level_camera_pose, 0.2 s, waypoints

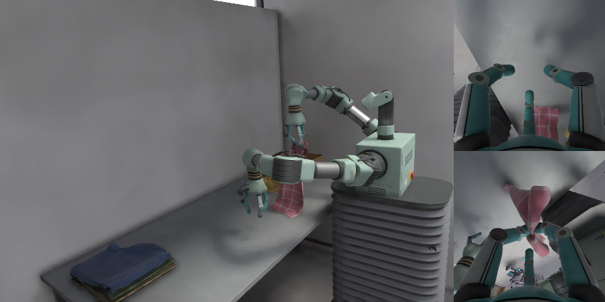R 306 364 1555, 1 100 0, 91 -1 -41, 34, tips 0 -5 144, 10 7 146, -50 29 147. L 82 598 1322, 0 100 0, -95 0 32, 56, tips 0 36 147, 31 -18 146, -31 -18 147. Base. Camera 1492, -2 24 97, 100 8 0
R576591639501600500591499459034t500500500i500500500m500500500 L521649581500600500405500532056t500500500i500500500m500500500 B500500500

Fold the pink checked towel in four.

R578587637501600500583499444019t500508497i487491493m500501500
